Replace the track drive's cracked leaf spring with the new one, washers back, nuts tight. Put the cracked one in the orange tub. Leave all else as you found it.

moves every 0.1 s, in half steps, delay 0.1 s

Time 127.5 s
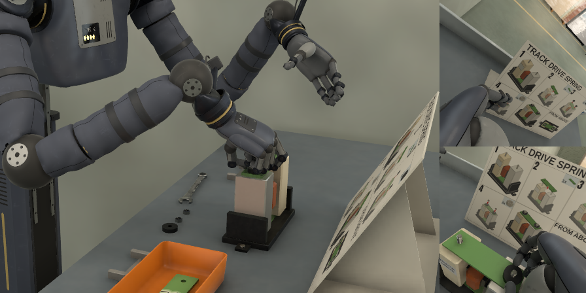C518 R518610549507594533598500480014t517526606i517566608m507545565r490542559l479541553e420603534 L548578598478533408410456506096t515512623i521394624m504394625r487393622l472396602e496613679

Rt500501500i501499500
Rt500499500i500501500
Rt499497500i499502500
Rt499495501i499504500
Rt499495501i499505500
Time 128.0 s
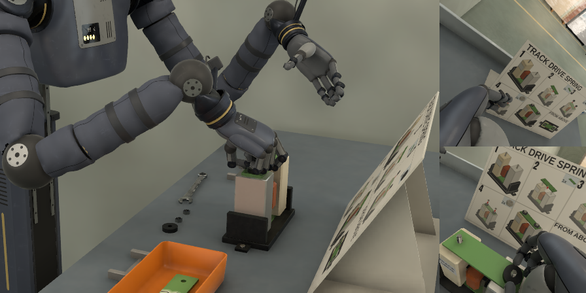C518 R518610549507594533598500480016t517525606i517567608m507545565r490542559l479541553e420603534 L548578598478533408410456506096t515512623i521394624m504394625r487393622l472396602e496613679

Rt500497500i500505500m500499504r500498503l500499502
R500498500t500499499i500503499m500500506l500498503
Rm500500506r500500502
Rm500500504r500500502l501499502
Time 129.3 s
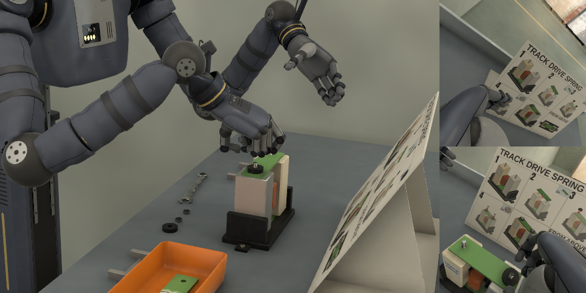C518 R514602551511596527598495479023t516520606i517573607m507543574r490541566l478539559e419602532 L549578597478533408410456506096t515512623i521394624m504394625r487393622l472396602e496613679

R410526535470504485500
R416548526480502489500
R423566514
R435582498507498506500
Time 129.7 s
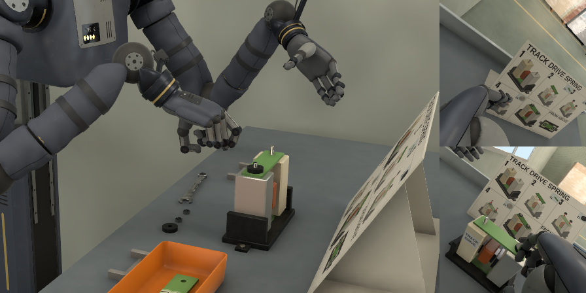C518 R496607557521597508596481480023t516520606i517573607m507543574r490540566l478539559e399608534 L548578598478533408410456506096t515512623i521394624m504394625r487393622l472396602e496613679

R446586486518498512500
R456580478525498516500
R464568476530496515500
R474550478526496512500
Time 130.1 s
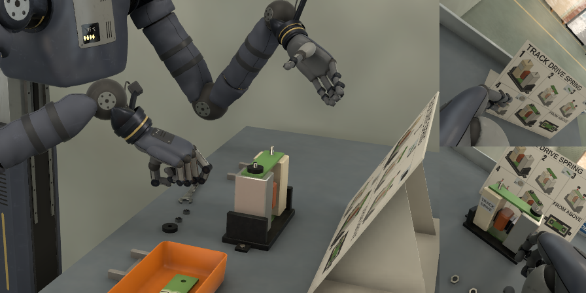C518 R483624555514597518597490479023t516520606i517573607m507543574r490540566l478539559e378607535 L548578598478533408410456506096t515512623i521394624m504394625r487393622l472396602e496613679

R481534484520498511500
R488518491511500507500
R497506497
hold
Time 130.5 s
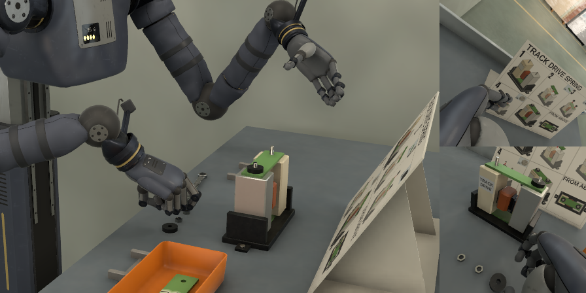C518 R478632552507594533598500480023t516520606i517573607m507543574r490540566l478539559e373603533 L548578597478533408410456506096t515512623i521394624m504394625r487393622l472396602e496613679

hold
R502516509
R504532517
R504542519
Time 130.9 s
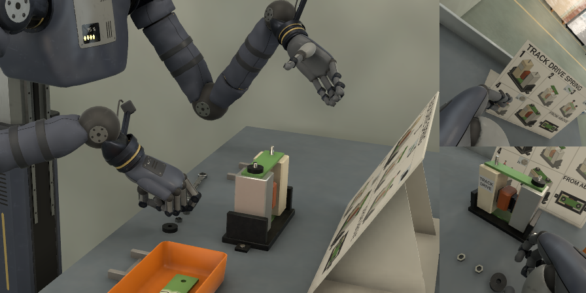C518 R479634553507594533598500480023t516520606i517573607m507543574r490540566l478539559e373604533 L548578597478533408410456506096t515512623i521394624m504394625r487393622l472396602e496613679

R502544517500498500500
R500538508
R500528502
R500516500
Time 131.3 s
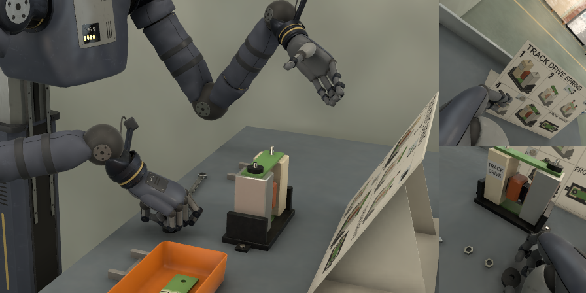C518 R479642556506594533598500481023t516520606i517573607m507543574r490540566l478539559e373607537 L548578598478533408410456506096t515512623i521394624m504394625r487393622l472396602e496613679

hold
hold
hold
Rt500505500i500495500
hold
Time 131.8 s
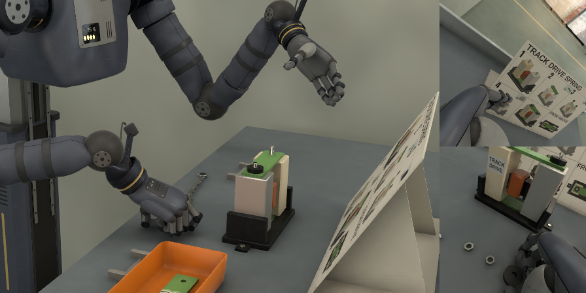C518 R479645556507594533598500481023t516520606i517573607m507543574r490540566l478539559e373607538 L548578598478533408410456506096t515512623i521394624m504394625r487393622l472396602e496613679

Rt501504500i501495500
Rt501502500i501495500
Ri500495500
Rt500502500i500496500
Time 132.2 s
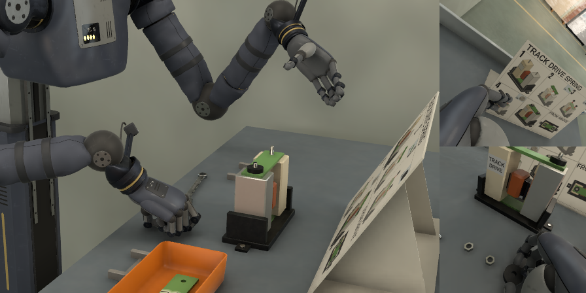C518 R479644556507594533598500481014t517525606i518567607m507543574r490540566l478539559e373607538 L548578598478533408410456506096t515512623i521394624m504394625r487393622l472396602e496613679

Rt500499500i500499500
Rt500502499i501498499m500500498r500501498l501500499
Rt500505498i501495498m500500497r500500497l501500497
Rt500506498i501495497m500500497r500500497
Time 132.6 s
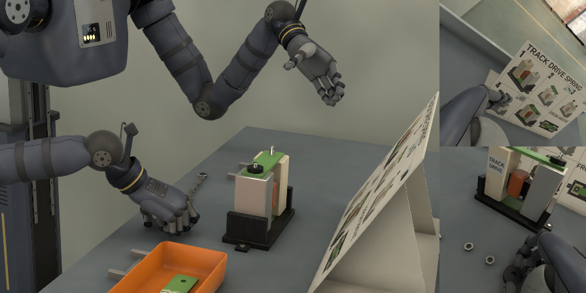C518 R479644556507594533598500481013t517526606i518565608m507543573r490540565l479539558e373607538 L548578598478533408410456506096t515512623i521394624m504394625r487393622l472396602e496613679

Rt500507498i501492497m500500497r500500497l501500497
Rm500500497r500500497
Rm500500497r500500497l500500498
Rm500500497r500500497l500500498
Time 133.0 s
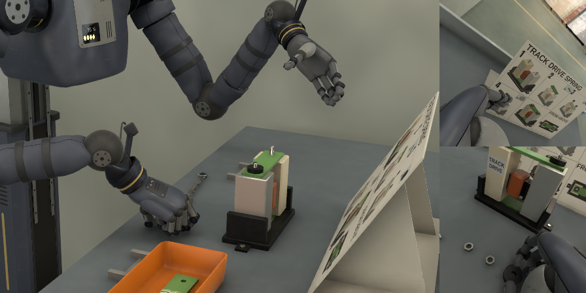C518 R479644556507594533598500481012t517527607i518565608m507543569r490540561l479539555e373607538 L548578598478533408410456506096t515512623i521394624m504394625r487393622l472396602e496613679

hold
R500498500m500500497r500501497l500501498
R500492500
R502476502
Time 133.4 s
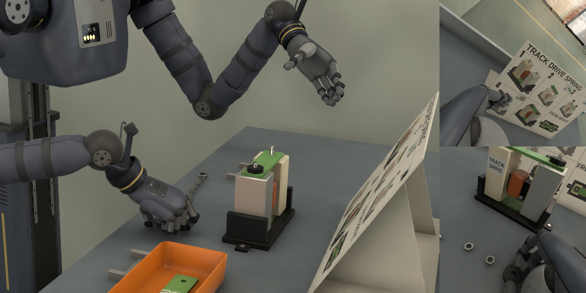C518 R479644556506594533598500481012t517527607i518565608m507543565r491541558l479540552e373607538 L548578598478533408410456506096t515512623i521394624m504394625r487393622l472396602e496613679

R503458505498500500500m500501498r499501499l500501499
R513444515491502494500
R530434533480504487500
R543428546475504484500m500501499r500502499
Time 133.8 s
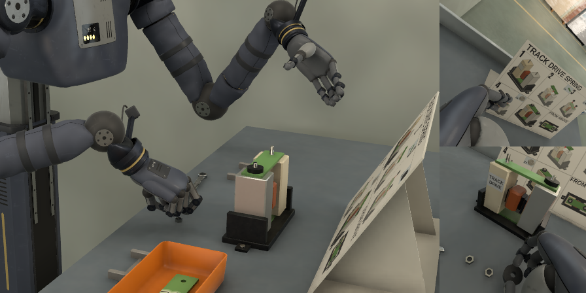C518 R481635558510595529598496480013t517527607i518565608m507544563r490541556l478541551e374607537 L548578597478533408410456506096t515512623i521394624m504394625r487393622l472396602e496613679

R550422550473504484500
R555420549476502487500
R557420546484502490500
R564422537493500494500
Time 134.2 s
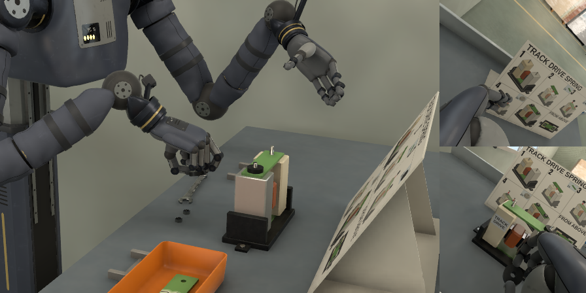C518 R493618568521597511596482480013t517527607i518565608m507545562r490543556l478541551e390614542 L548578598478533408410456506096t515512623i521394624m504394625r487393622l472396602e496613679

R572424528502500498500
R582434518511498507500
R592448510520496513500
R594466500525496516500
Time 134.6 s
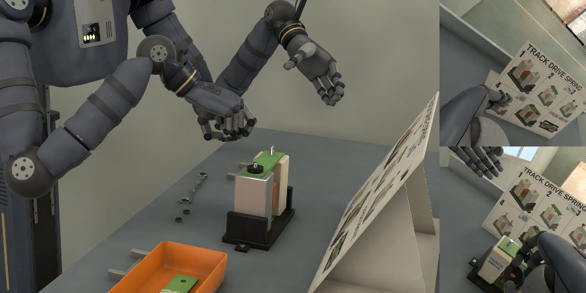C518 R509603574519597514597484480013t517527607i518565608m507545562r490543556l478541551e417612545 L548578598478533408410456506096t515512623i521394624m504394625r487393622l472396602e496613679

R591488496529496517500e582456500
R571510493524496513500e549464490
R543526493515498507500e517484496
R518528494505500503500
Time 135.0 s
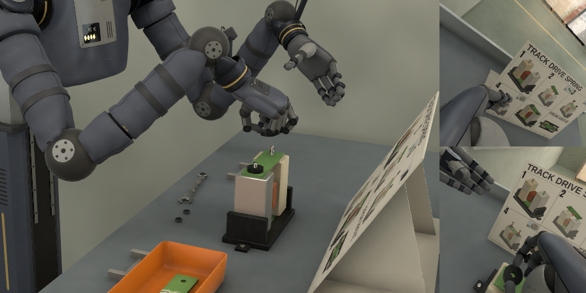C518 R526602574507595532598499481013t517527607i518565608m507545562r490543556l478541551e435604546 L549578598478533408410456506096t515512623i521394624m504394625r487393622l472396602e496613679

R503518497
hold
hold
R500500500
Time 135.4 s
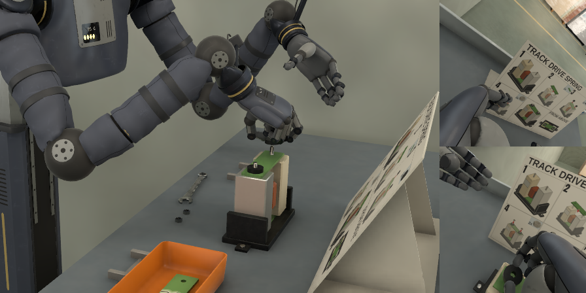C518 R527605573506594533598500481013t517527607i518565608m507545562r490543556l478541551e435604546 L548578598478533408410456506096t515512623i521394624m504394625r487393622l472396602e496613679

R500502500
R500506500
R500510500502502498500
R500512498
R500510498500500500500
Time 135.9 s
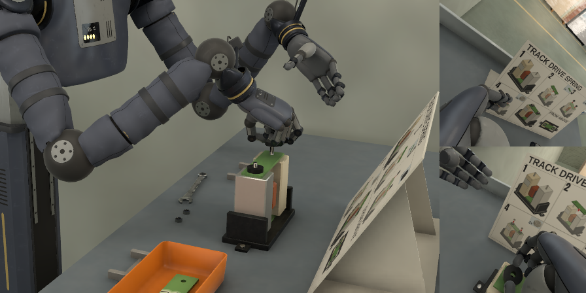C518 R528606574507594534598500480013t517527607i518565608m507545562r490543556l478541551e434604546 L548578598478533408410456506096t515512623i521394624m504394625r487393622l472396602e496613679

hold
hold
R500500500
hold
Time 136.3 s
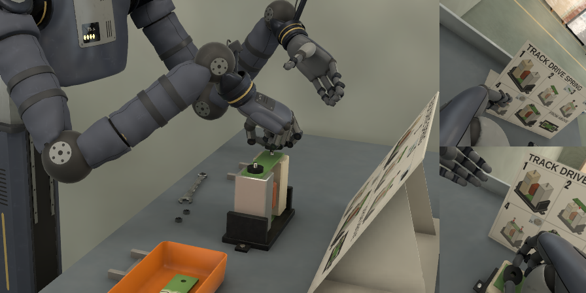C518 R527607573507594534598500480013t518527607i518565608m507545562r490543556l478541551e434605546 L548578598478533408410456506096t515512623i521394624m504394625r487393622l472396602e496613679

R500504500
R500510500
R500514500
R500516500
R500512500
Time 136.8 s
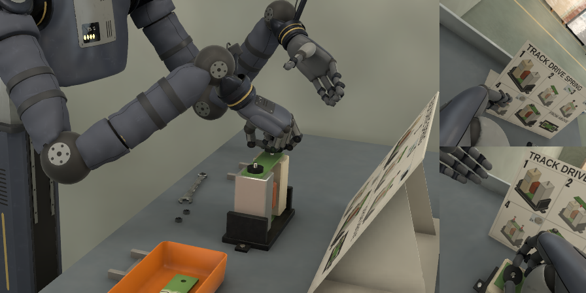C518 R527609573507594534598500480013t518527607i518565608m507545562r490543556l478541551e433606546 L548578598478533408410456506096t515512623i521394624m504394625r487393622l472396602e496613679

hold
hold
hold
Rt500504498i501496498
Rt500500501i500499500
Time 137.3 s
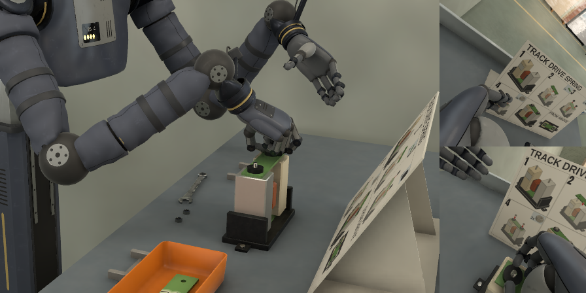C518 R527610573507594534598500480013t518527607i518565608m507545562r490543556l478541551e432606547 L548578598478533408410456506096t515512623i521394624m504394625r487393622l472396602e496613679

Rt500498500i500501500
Rt500496501i500503500
Rt499496500i499504500
Rt499494500i499507500m500499503r500499502l500499502
Rt499497499m500499506r500497503l501497503
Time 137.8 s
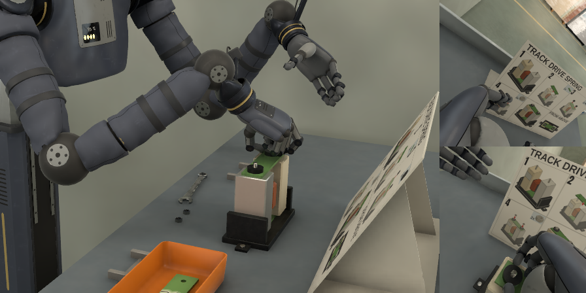C518 R528611573507594534598500480018t518523608i517568608m507545562r490543556l478541551e432606547 L549578598478533408410456506096t515512623i521394624m504394625r487393622l472396602e496613679

Rm500500507r500499505l500499505
Rm500500506r500499503l500499503
Rm499500505r500500502l500500502
Rm499499504r500500502l501500502
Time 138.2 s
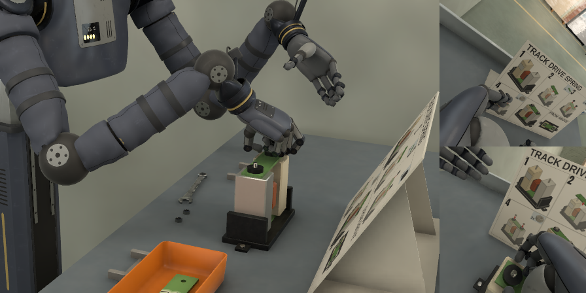C518 R528611573507594534598500480024t517520607i517573608m507544570r490541561l478539556e432606547 L548578598478533408410456506096t515512623i521394624m504394625r487393622l472396602e496613679

Rr500500502
Rr500500502
Rr500500502l500500502
Rr500500502
R496484501498500500500t501506500i501494500r500499502
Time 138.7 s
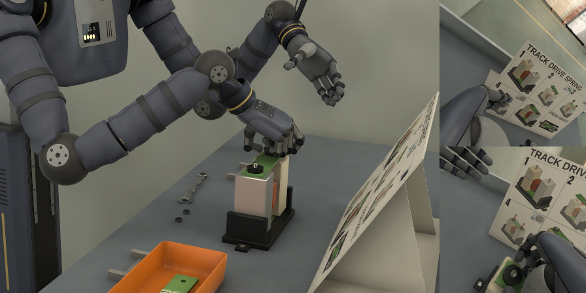C518 R528611573507594534598500480023t517520607i517573608m506543574r490541564l479539559e432606547 L548578598478533408410456506096t515512623i521394624m504394625r487393622l472396602e496613679

R489454502497502497500r500499502
R471444502490502492500i500494500
R441458505478502487500
R417486504471504483500
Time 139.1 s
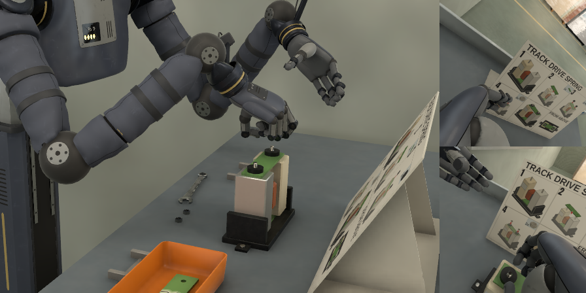C518 R523602573511595528598494479014t518526607i517567608m506543574r490540566l479539559e433605545 L549578598478533408410456506096t515512623i521394624m504394625r487393622l472396602e496613679

R406508500469504483500t500502499
R405532495472504488500t499500499i500497499r500500499
R412552491477502495500t500501500i500500499r500501500
R422570483483500502500
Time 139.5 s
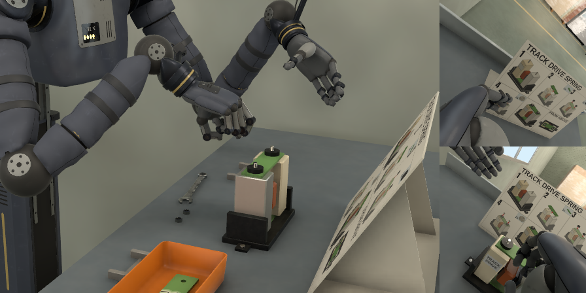C518 R504605572523597506596479479012t517527606i517565608m506543574r490540566l479539559e416610541 L548578598478533408410456506096t515512623i521394624m504394625r487393622l472396602e496613679

R431578477490500510500
R439582470494500517500
R448582468499500524500
R456574470501502525500r500499500
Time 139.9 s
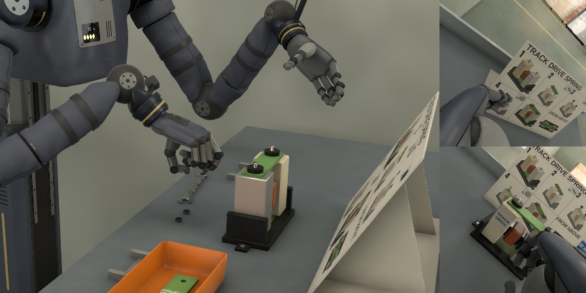C518 R489622566514599499597486481012t517528607i517566607m506543574r490541566l479539559e395611538 L548578598478533408410456506096t515512623i521394624m504394625r487393622l472396602e496613679

R464558476502502521500
R477538483501500515500
hold
R498502500
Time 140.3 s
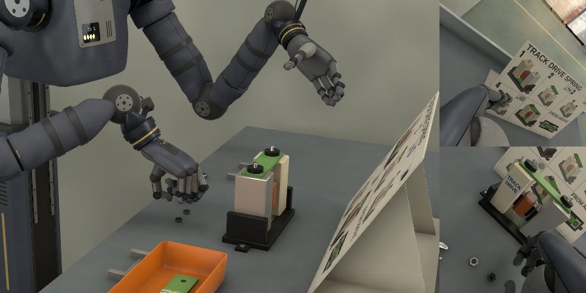C518 R482633562501600500598499480012t518528607i517566607m506543574r490540566l479539559e387609536 L548578597478533408410456506096t515512623i521394624m504394625r487393622l472396602e496613679

hold
R500500500
R501510504500502502500
R501524513500506502500
R502536517500506500500
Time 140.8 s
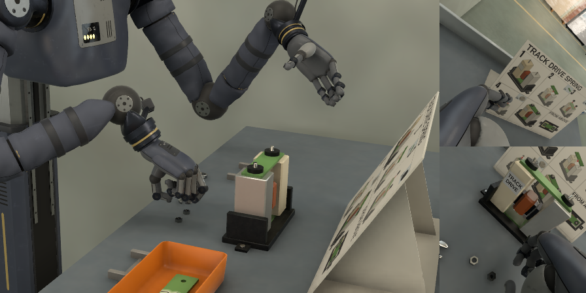C518 R482634562500600500598500479012t518528607i517566607m506543574r490540566l479539559e387609536 L548578597478533408410456506096t515512623i521394624m504394625r487393622l472396602e496613679

R503544515500506500500
R502542511
R499532506e495504505
R498520502
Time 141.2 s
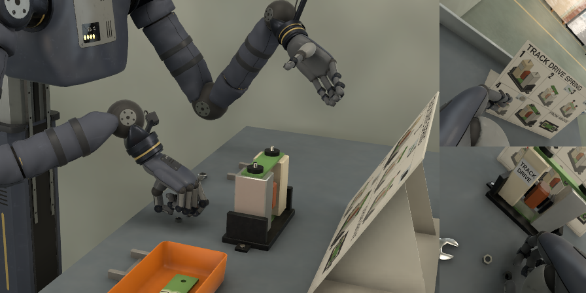C518 R483643565500600500597500475012t518528607i517566607m506543574r490540566l479539559e386613541 L548578598478533408410456506096t515512623i521394624m504394625r487393622l472396602e496613679

R500510498
hold
Ri500500501
hold
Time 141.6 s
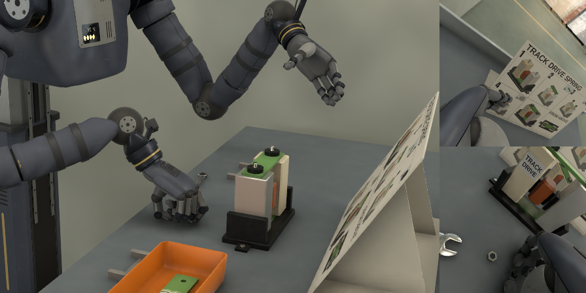C518 R483645565500600500597500475012t518528606i517566607m506543574r490540566l479539559e386613541 L548578598478533408410456506096t515512623i521394624m504394625r487393622l472396602e496613679

Rt500505500i500496501
Ri500496501
Ri500495500
Rt500502500i501495500
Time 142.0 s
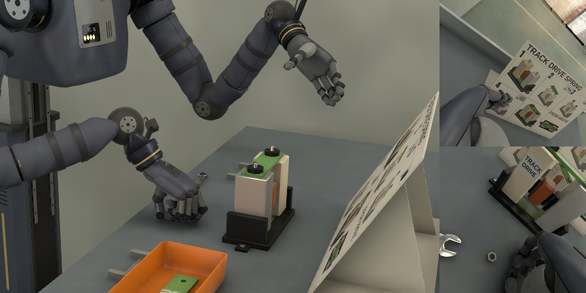C518 R483645565500600500597500475006t518532606i518563608m506543574r490540566l479539559e386613541 L548578598478533408410456506096t515512623i521394624m504394625r487393622l472396602e496613679

Ri501495500
Rt500502500i500496501
Rt500501500i499500500
Rt500500499i500499499r500500499
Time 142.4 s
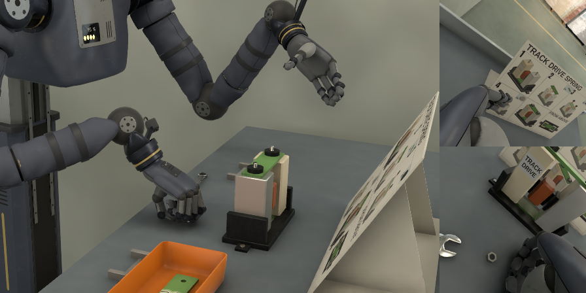C518 R483645565500600500597500476002t517533607i518559608m506543574r490540566l479539559e386613541 L548578598478533408410456506096t515512623i521394624m504394625r487393622l472396602e496613679

Rt501503498i501497498m501500497r500500497l501500497
hold
Ri500496499m500500497r500500497
Rt500503499m500500497r500500497l501500498
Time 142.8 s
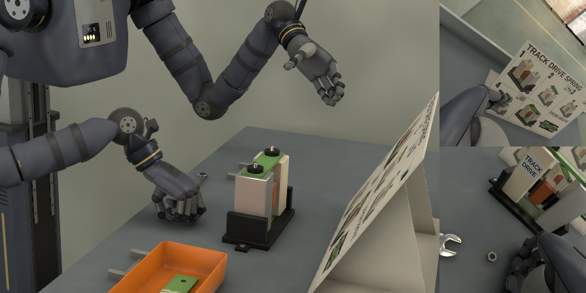C518 R483645565500600500597500475002t518534606i519559607m507543571r490540563l479539557e386613541 L548578598478533408410456506096t515512623i521394624m504394625r487393622l472396602e496613679

Ri501496499m500500497r500500497l500500498
Ri501495499m500500497r500500497l500500498
Rt500504498m500500497r500500497l500500498
R498498500
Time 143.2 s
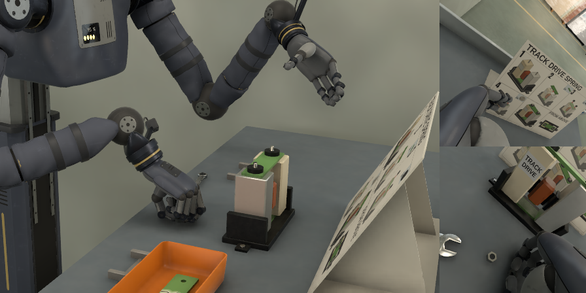C518 R483645565500600500597500475002t518534606i519558607m507543567r491540560l479539554e386613541 L548578598478533408410456506096t515512623i521394624m504394625r487393622l472396602e496613679

R498492500m500500497r500501498l500501498
R500478500
R504462501
R511446507499500494500m500501499r499501499l500501499
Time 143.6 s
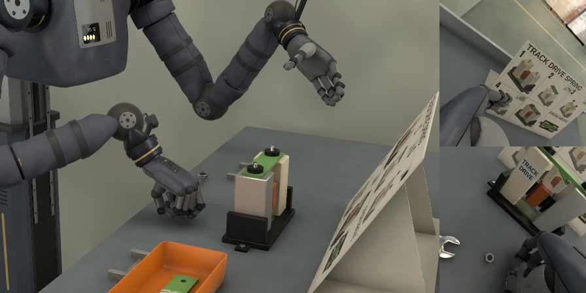C518 R483642565500600500597500475001t518534606i519558608m507543564r491540558l479540552e386612540 L548578597478533408410456506096t515512623i521394624m504394625r487393622l472396602e496613679

R524432511498500483500
R536422514497498479500
R543418518497498477500i501495497m500501499r500502499l500501499
R549416517496498481500
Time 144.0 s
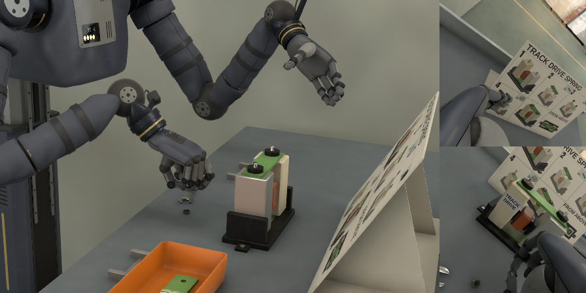C518 R489627568512599498596488476002t518534606i519558608m507544563r490541557l478541551e391613540 L548578598478533408410456506096t515512623i521394624m504394625r487393622l472396602e496613679

R554418516497498487500
R561422513499496494500
R569428511500496502500
R580438510502498509500e621466507
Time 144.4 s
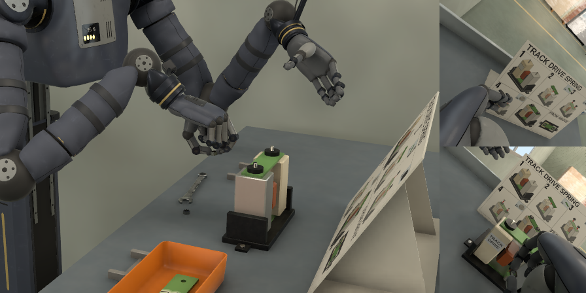C518 R501610571520598497596480479002t518534606i519558608m506545562r490543556l478542550e408613542 L548578598478533408410456506096t515512623i521394624m504394625r487393622l472396602e496613679

R589452507502498517500
R591472506503498521500e613444509
R589494505503498523500e593434494
R569514501502498517500e561442485
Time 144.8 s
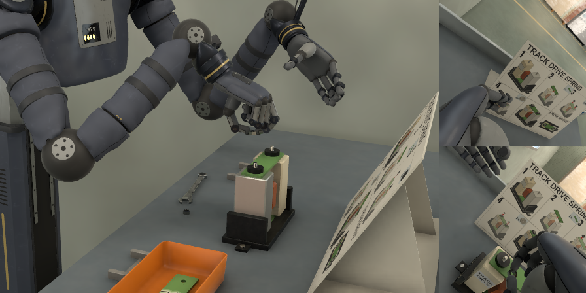C518 R520601573507600499598493480002t518534606i519558608m506545562r490543556l478542550e434603544 L549578598478533408410456506096t515512623i521394624m504394625r487393622l472396602e496613679

R540526497502500509500e523468487
R515528497502500502500e501494494
R502516498500500500500
hold
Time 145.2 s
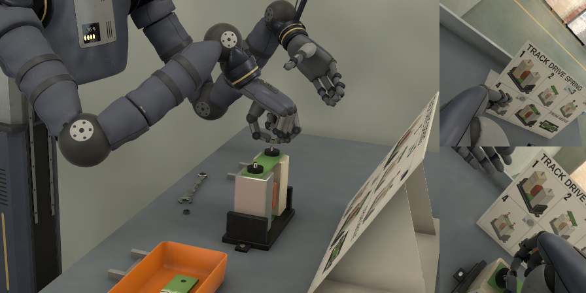C518 R528606573499600500598501480002t518534606i519558608m506545562r490543556l478542550e442595542 L548578597478533408410456506096t515512623i521394624m504394625r487393622l472396602e496613679

hold
hold
R498504500
R498508500500500498500
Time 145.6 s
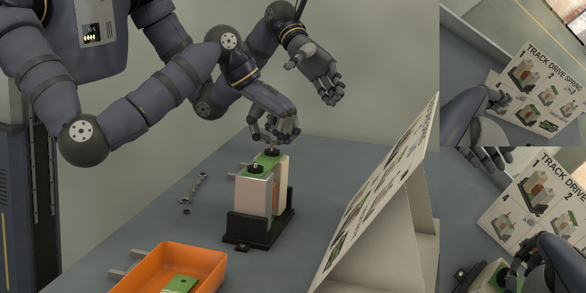C518 R528606573500600500598500480002t518534606i519558608m506545562r490543556l478542550e442596542 L549578598478533408410456506096t515512623i521394624m504394625r487393622l472396602e496613679

R498508500
R500506500
R502504498
Rt500504499
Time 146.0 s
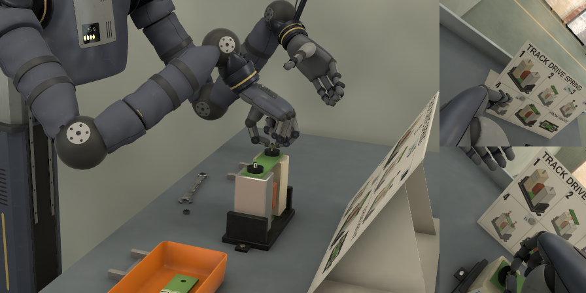C518 R527608572500600500598500480002t518534606i519557608m506545562r490543556l478542550e441597542 L548578598478533408410456506096t515512623i521394624m504394625r487393622l472396602e496613679

hold
R501502496
hold
R498502498
R498502500
R498502502
hold
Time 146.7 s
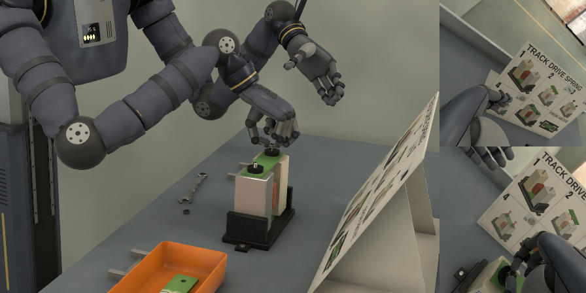C518 R527608572501600500598499480003t518533607i519557608m506545562r490543556l478542550e441597542 L549578598478533408410456506096t515512623i521394624m504394625r487393622l472396602e496613679

R499502504
R502502502
R504502501
R504500499
R505500497
R503500495
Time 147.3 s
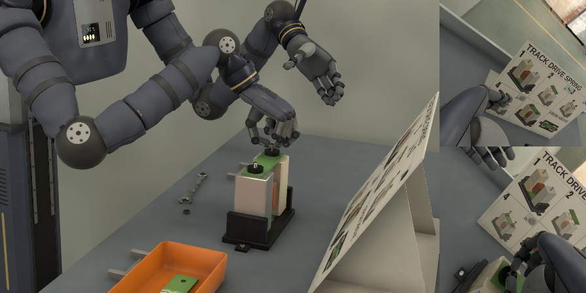C518 R527608572500600500598500480003t518533607i519557607m506545562r490543556l478542550e441597542 L548578598478533408410456506096t515512623i521394624m504394625r487393622l472396602e496613679

R501502494
R497502495
R495502497
R496502499
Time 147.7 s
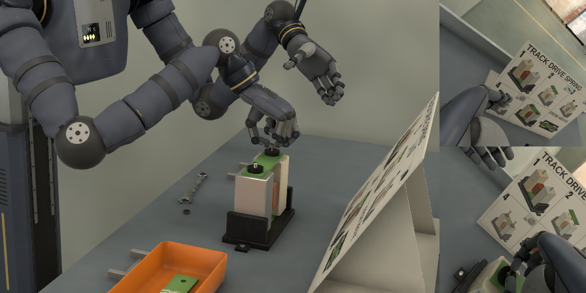C518 R527608572501600500598499481003t518533607i519557607m506545562r490543556l478542550e441597541 L548578598478533408410456506096t515512623i521394624m504394625r487393622l472396602e496613679

R495502503
R497502505
R501502506
R503502505
